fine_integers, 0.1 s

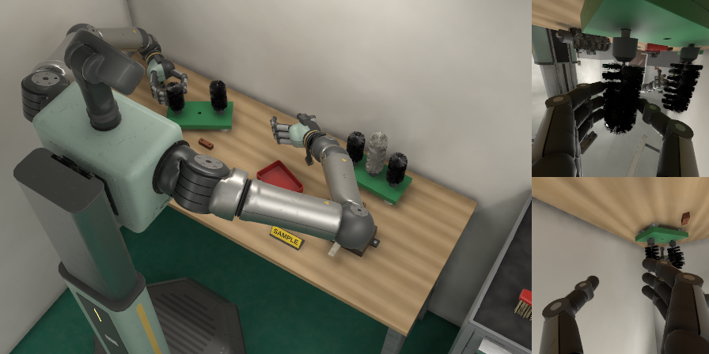R 566 -149 167, 44 79 -43, -87 49 2, 63, tips 0 -41 145, 23 40 146, 0 40 147, -23 40 146. L 498 242 128, -49 -87 -6, 87 -50 3, 45, tips 0 33 145, 23 -31 146, 0 -30 147, -23 -29 146. Base. Camera -534 -845 1696, 47 34 -81, 55 -83 -3
56593,-14891,16681,-10424,18043,6792,6346,0,-4124,14524,2303,3958,14628,0,3993,14682,-2303,3992,14639,49830,24187,12799,16404,9260,-15210,4542,0,3293,14497,2303,-3064,14645,0,-3019,14688,-2303,-2942,14625,0,0,0

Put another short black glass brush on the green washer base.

56636,-14868,16660,-10420,18046,6802,6376,0,-4226,14521,2303,3993,14631,0,4066,14682,-2303,3981,14647,49880,24245,12559,16251,9210,-15343,3089,0,1141,13953,2303,-1766,14361,0,-1740,14397,-2303,-1901,14418,-3,-2,3
